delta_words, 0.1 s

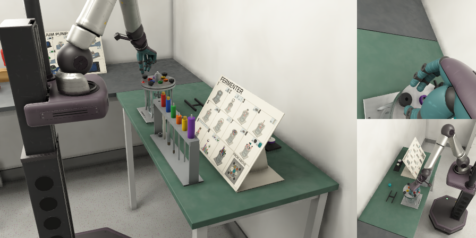R -161 491 1565, 0 100 0, 34 0 94, 32, tips 15 23 124, 23 71 125, 6 70 125, -10 40 66, -21 39 59. Base. Camera 711, 0 43 90, 100 0 0

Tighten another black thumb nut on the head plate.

R right 0 tipaway 0t500499500i500500500m500500500r500500500l500500500 B500500500
